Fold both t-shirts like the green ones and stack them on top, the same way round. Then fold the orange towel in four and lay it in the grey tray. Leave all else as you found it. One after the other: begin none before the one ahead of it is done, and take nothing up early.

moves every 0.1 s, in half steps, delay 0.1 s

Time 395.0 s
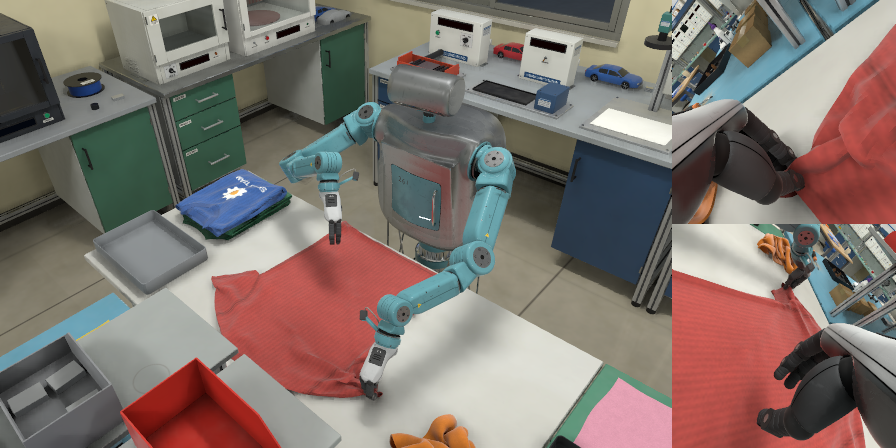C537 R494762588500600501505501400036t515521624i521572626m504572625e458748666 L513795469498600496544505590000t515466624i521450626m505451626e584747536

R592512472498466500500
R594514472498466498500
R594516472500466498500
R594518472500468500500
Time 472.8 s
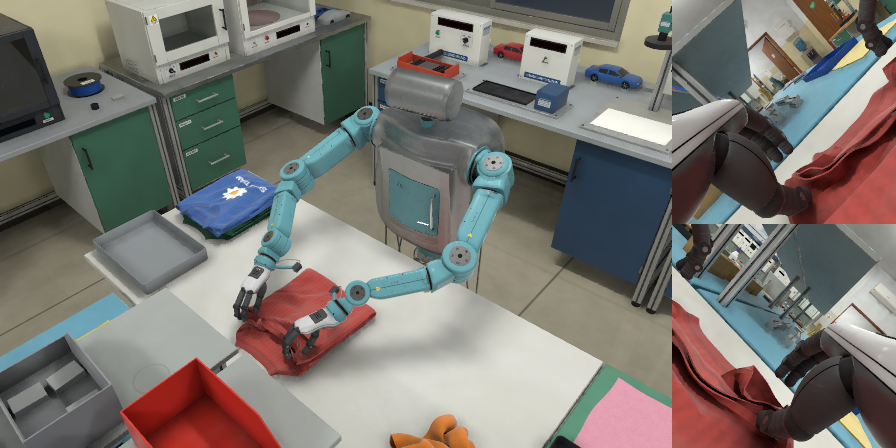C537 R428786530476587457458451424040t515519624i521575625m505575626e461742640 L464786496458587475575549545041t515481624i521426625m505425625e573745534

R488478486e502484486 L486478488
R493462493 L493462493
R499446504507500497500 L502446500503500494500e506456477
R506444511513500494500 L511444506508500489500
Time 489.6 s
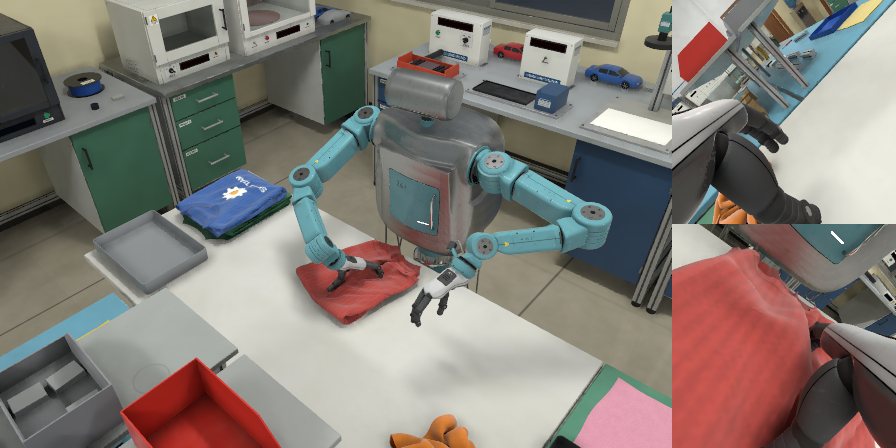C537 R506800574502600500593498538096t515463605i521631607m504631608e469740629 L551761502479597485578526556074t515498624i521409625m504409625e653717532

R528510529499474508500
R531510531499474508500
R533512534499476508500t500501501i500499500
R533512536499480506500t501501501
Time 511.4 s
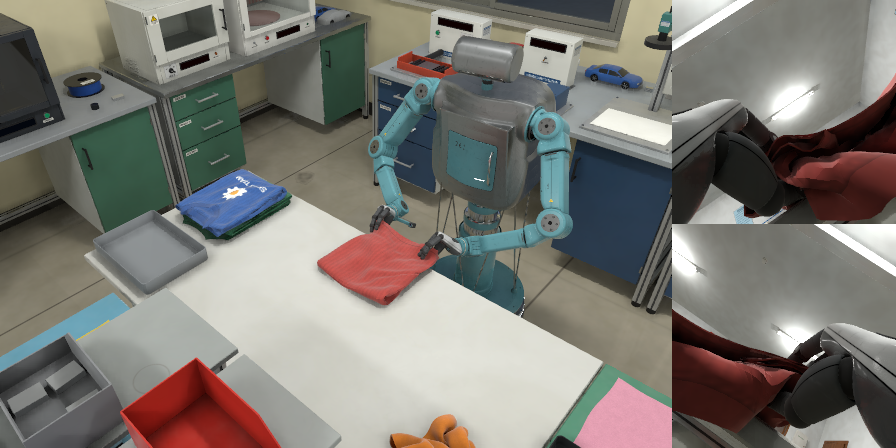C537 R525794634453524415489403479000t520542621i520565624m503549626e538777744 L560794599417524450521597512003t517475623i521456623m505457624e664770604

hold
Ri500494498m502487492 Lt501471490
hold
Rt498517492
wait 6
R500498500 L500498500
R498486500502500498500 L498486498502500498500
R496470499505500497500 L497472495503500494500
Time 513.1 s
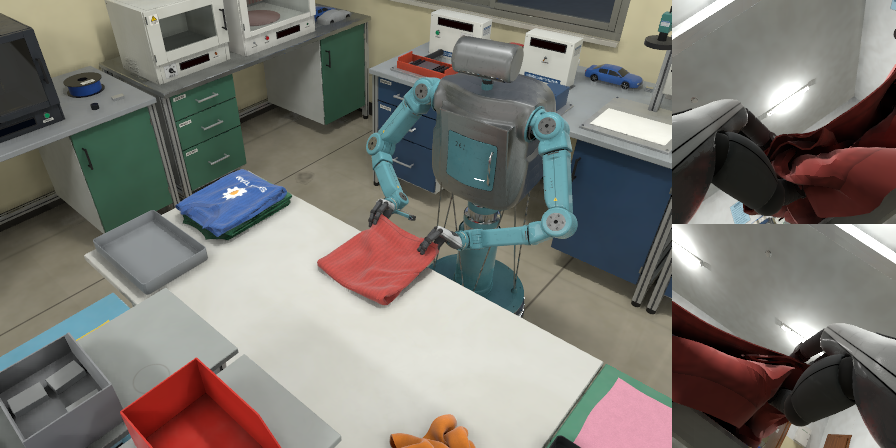C537 R524786633454530417485404474000t521544621i520566624m503549626e536775747 L559786598418529451525596515003t517474624i521456623m505457624e666766600

R493442493511500494500 L493442493508500487500e508470473
R491440492513500492500 L491440491508500487500e504466472
R489436490513500492500 L489438490508500485500e502466474
R490434488516500490500 L489434490508500485500e498464473
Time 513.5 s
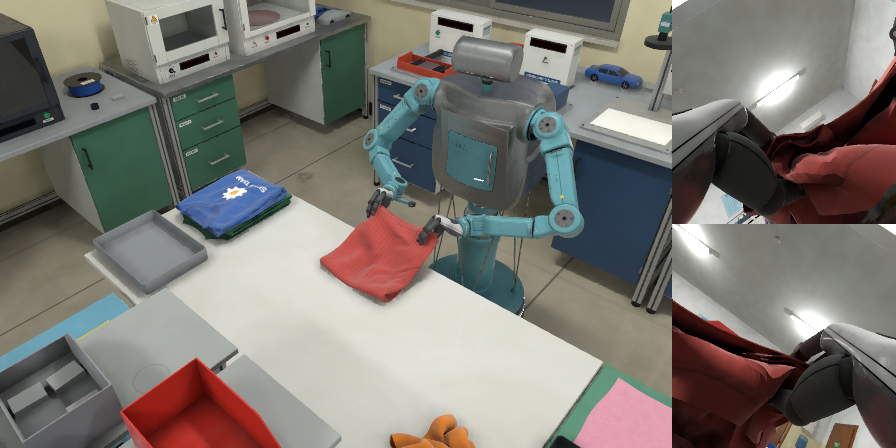C537 R522775631455540420480408466000t521544621i520566624m503548626e532772749 L558775597421539453534592520003t517474624i521456623m505457624e669760595

R488432488516500490500 L488432488509500483500e494458473
R488430488518500491500 L486430486511500483500e488454472
R490430488518500489500 L488430488511500482500e484450471
R490430488518500489500 L489428490511500482500e482446473
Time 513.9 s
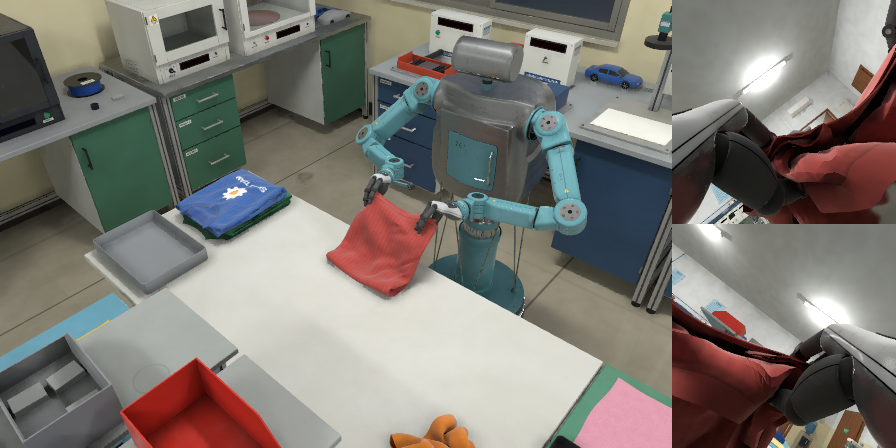C537 R520760629458551425475414455000t521544621i520566624m503548626e524765746 L555761594426552456544586527003t517474624i521456623m505457624e667752589

R489426490518500489500 L491426492511500482500e480442474
R493426493520500489500 L491426492511500482500e478438474
R495428493520500489500 L493426493511500482500
R495426493518498489500 L493428495511500480500
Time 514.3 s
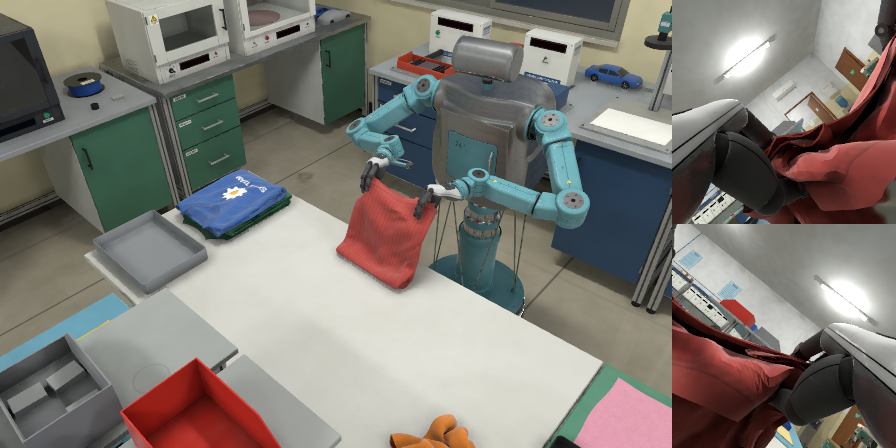C537 R518745627463564433468423444000t521544621i520566624m503548626e515754738 L553746592434564461555577533003t517474624i521456623m505457624e663739583

R497426495518498489500e470432461 L496428497511500482500
R500428500518500489500m502488494 L500428500511500482500
R505432505518500489500 L503432505511500482500e481434491
R509434508518500491500 L509434509511500483500e483434495
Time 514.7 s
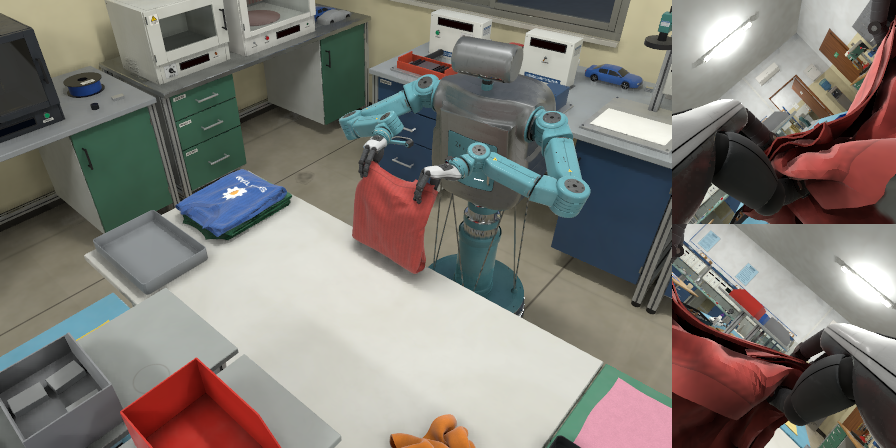C537 R517730627468576443463435434000t522544621i520566624m503548626e509740729 L553730592444576466565566539003t517474624i521456623m505457624e658726580

R512436512516500490500 L512436514511500483500
R514440514516500490500 L514442514509500483500
R516448515513500492500 L516448517508500487500
R518454517511500494500 L517454519506500489500
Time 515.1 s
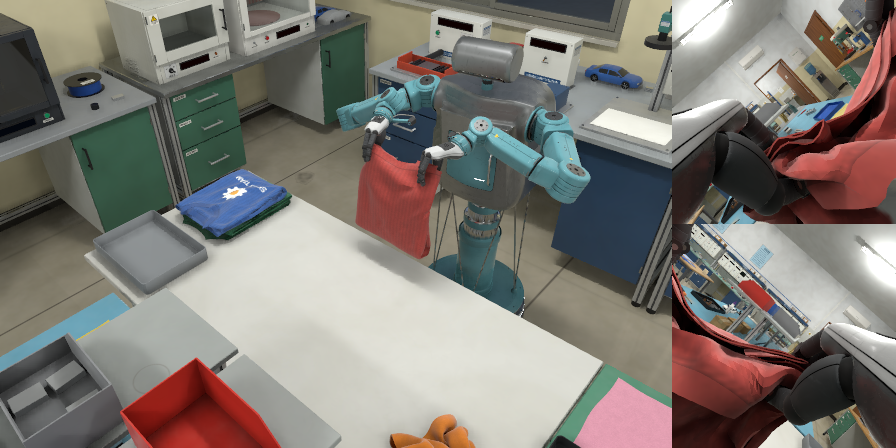C537 R520717629474584453459446427000t523544621i521566624m506548626e507728722 L556717594454584472572554543003t517474624i521456623m505457623e654714580

R519458519509500495500 L517458519506500491500
R519462519509500495500 L517462519506500491500
R520468517507500495500 L517468519505500493500
R516474515507500497500 L518474517503500494500
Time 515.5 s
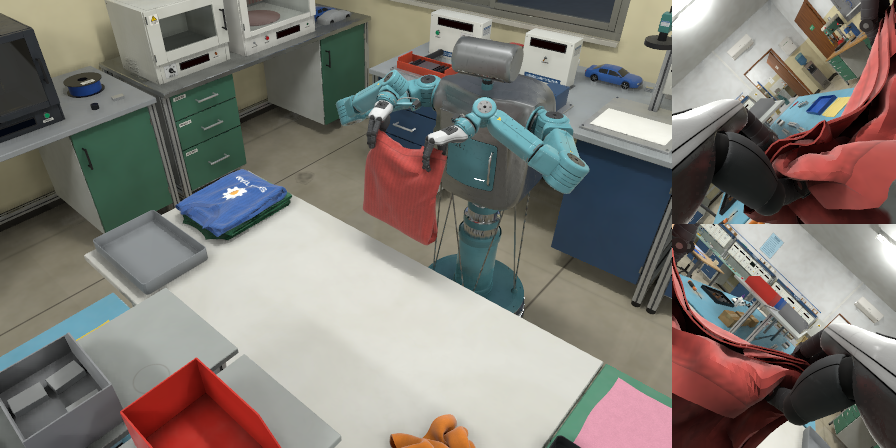C537 R524708633478588459457453423000t523543621i521566624m506548626e507720717 L559708599460588476576547545003t517474624i521456623m505457623e652706580

R511484510 L511486510503500496500
R503494505 L504494503
L500500500500500498500
hold
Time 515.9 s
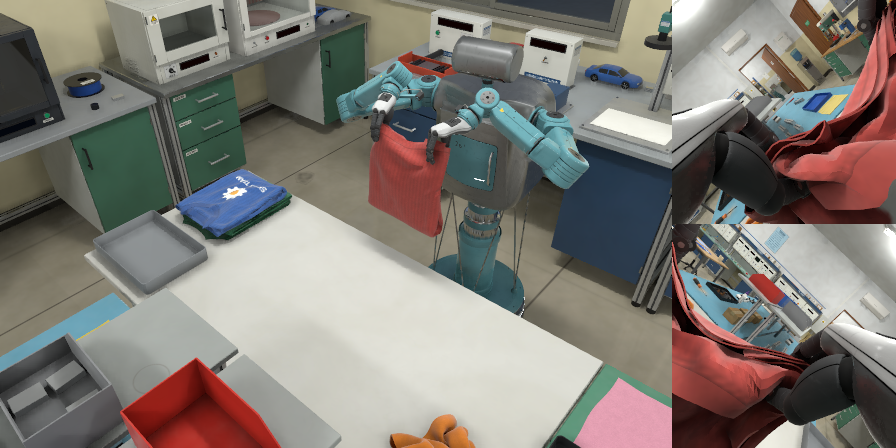C537 R527705636479590462457456421000t523543621i521566624m506548626e507717716 L562705601462590478577544546003t517474624i521456623m505457623e651703581

hold
hold
hold
hold
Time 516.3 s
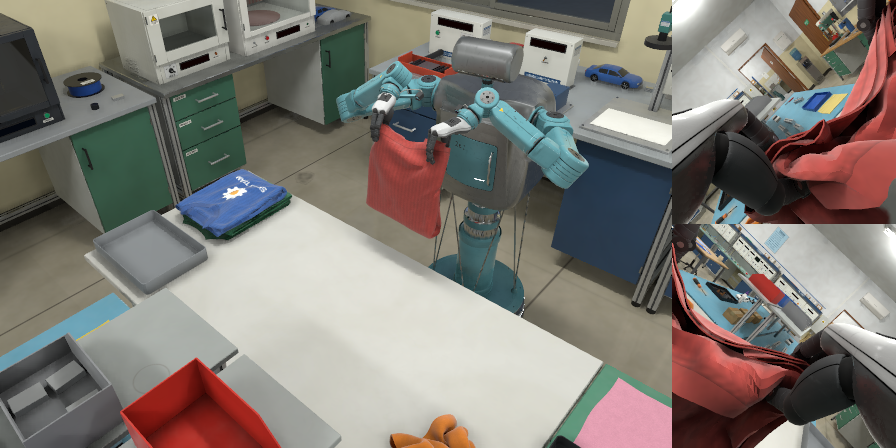C537 R527705636479590462457456421000t523543621i521566624m506548626e507717716 L562705601463590478577544546003t517474624i521456623m505457623e651703581

hold
hold
hold
hold
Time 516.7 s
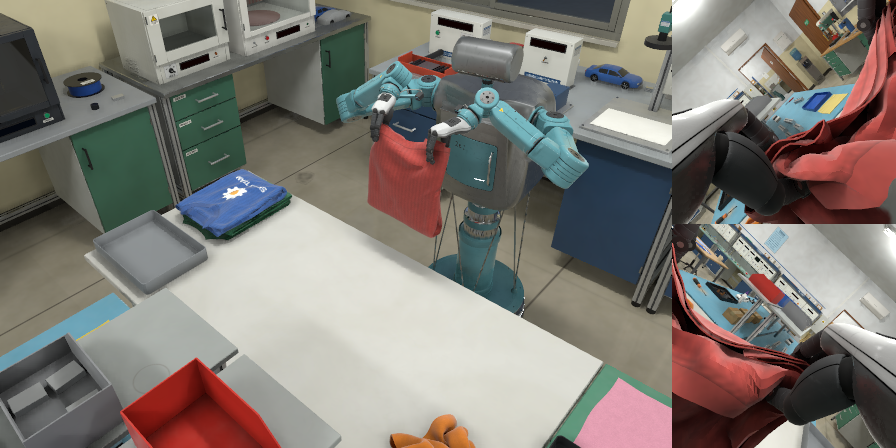C537 R526705636479590462457456421000t523543621i521566624m506548626e507717716 L562705601463590478577544546003t517474624i521456623m505457623e651703581

hold
hold
hold
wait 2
B501496500
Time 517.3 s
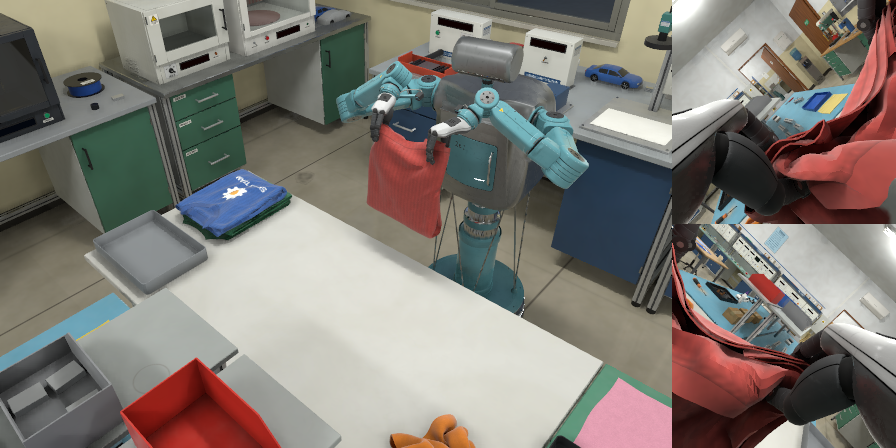C537 R526705636479590462457456421000t523543621i521566624m506548626e507717716 L562705601463590478577544546003t517474624i521456623m505457623e651703581

B502490500
B504483500
B505476499
B506469499
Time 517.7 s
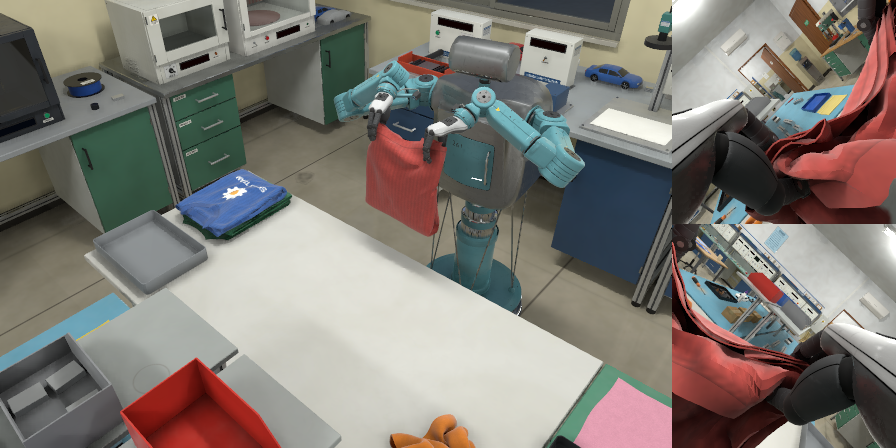C537 R523705638479590462457456421000t523543621i521566624m506548626e503717718 L559705603462590478577544546003t517474624i521456623m505457623e647703583

B507463500
B508457500
B509452499
B510447499
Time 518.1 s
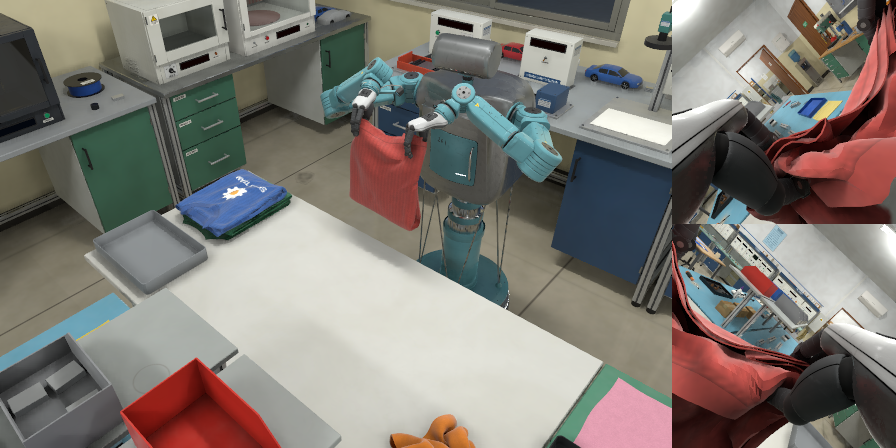C537 R510705647478590462456456421000t523543621i521566624m506548626e490717727 L545705612462590478577544546003t517474624i521456623m505457623e634703592

B511443499
B511439499
B512436499
B513433499
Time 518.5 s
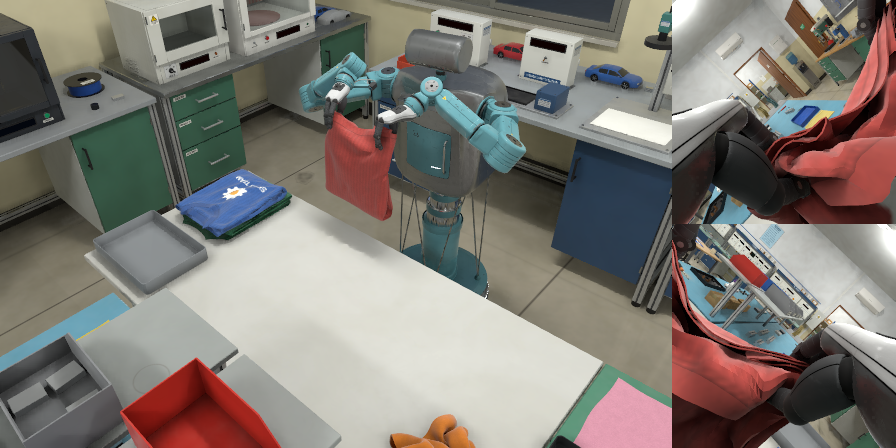C537 R488705661478590462456456422000t523543621i521566624m506548626e469717741 L523705626462590478578544546003t517474624i521456623m505457623e612703606

B513432499
B513431499
B513430499
B513430499
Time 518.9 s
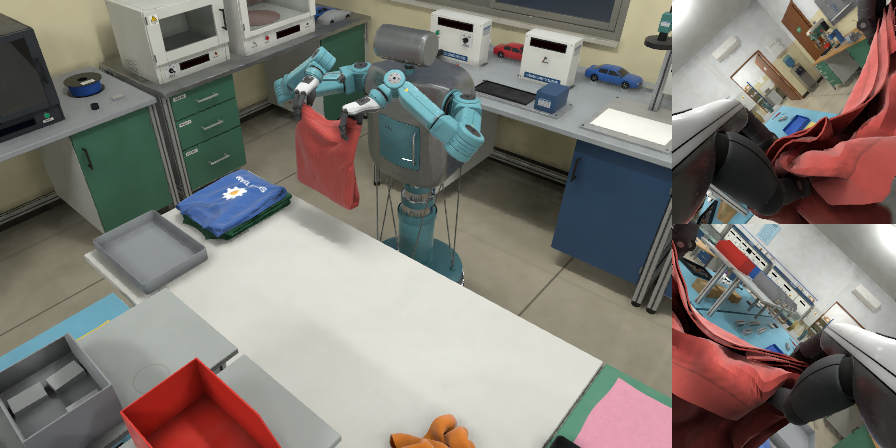C537 R462705678478590462456456422000t523543621i521566624m506548626e443717758 L497705643462590478578544545003t517474624i521456623m505457623e586703623

B513432499
B513434499
B512437499
B511440499
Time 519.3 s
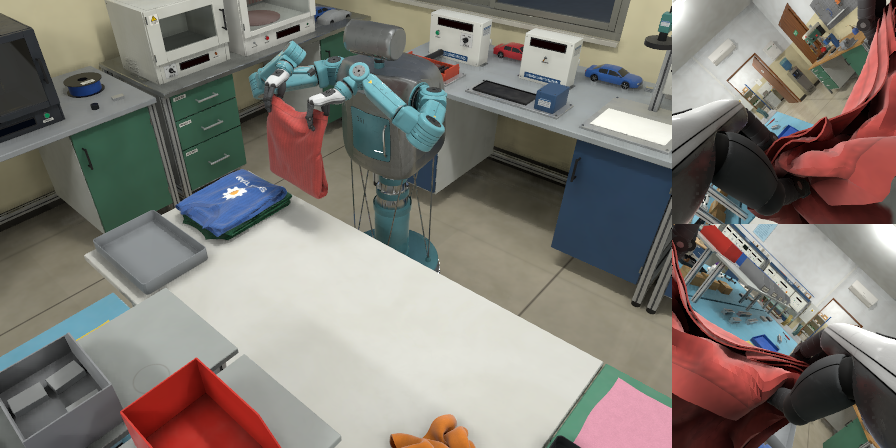C537 R436705696478590462456456422000t523543621i521566624m506548626e418717776 L471705661462590478578544545003t517474624i521456623m505457623e560703640

B511443499
B510447499
L500500498 B509453499
B508459499
